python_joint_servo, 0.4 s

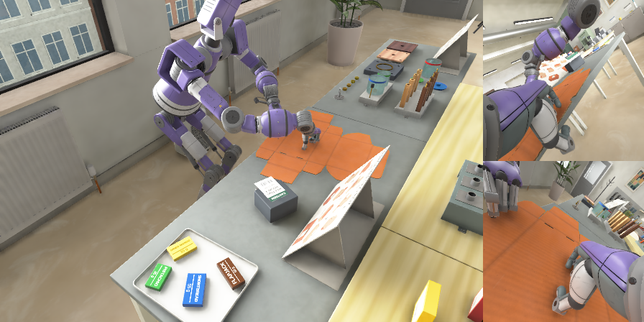R joints 91 15 -53 56 80 -70 -57, 611 -17 -2, 1 0 -100, 13 99 0, 25, tips 16 19 106, 17 75 107, 6 44 74, -10 40 66. L joints 41 50 -45 125 33 -25 6, 419 45 -8, 30 -36 -88, -55 69 -47, 25, tips 16 -19 106, 16 -75 107, 6 -44 74, -10 -40 66. Torso joints 324. Base. Camera 970 -1257 925, -39 68 -62, 88 48 -3
right.servo_j([1.587, 0.257, -0.929, 0.985, 1.391, -1.228, -0.997])
right.gripper.move(0.025)
right.move_thumb(0.016, 0.019, 0.106)
right.move_index(0.017, 0.075, 0.107)
right.move_middle(0.006, 0.044, 0.074)
right.move_ring(-0.010, 0.040, 0.066)
left.servo_j([0.712, 0.876, -0.780, 2.179, 0.582, -0.437, 0.110])
left.gripper.move(0.025)
left.move_thumb(0.016, -0.019, 0.106)
left.move_index(0.016, -0.075, 0.107)
left.move_middle(0.006, -0.044, 0.074)
left.move_ring(-0.010, -0.040, 0.066)
torso.move(0.324)
base.move(0.000, 0.000, 0.000)

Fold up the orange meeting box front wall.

right.servo_j([1.580, 0.251, -0.931, 0.966, 1.389, -1.220, -1.010])
right.gripper.move(0.028)
right.move_thumb(0.016, 0.018, 0.107)
right.move_index(0.016, 0.076, 0.110)
right.move_ring(-0.011, 0.040, 0.066)
left.servo_j([0.720, 0.873, -0.783, 2.174, 0.588, -0.439, 0.108])
left.gripper.move(0.026)
left.move_thumb(0.017, -0.019, 0.106)
left.move_middle(0.006, -0.043, 0.074)
